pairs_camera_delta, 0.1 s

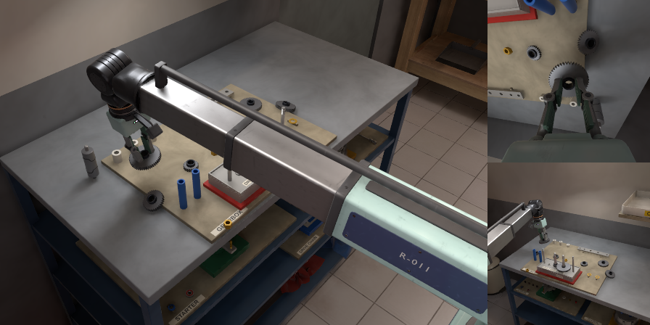R -233 -27 1098, 11 65 75, -66 61 -44, 22. Base. Camera 826, 1 -75 -66

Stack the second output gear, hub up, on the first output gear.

position x=+71 y=-29 z=-4 rotation rx=-1.8 ry=-0.8 rz=+0.9 grip=-11 | base forward=+0 left=+0 turn_left=+0.0
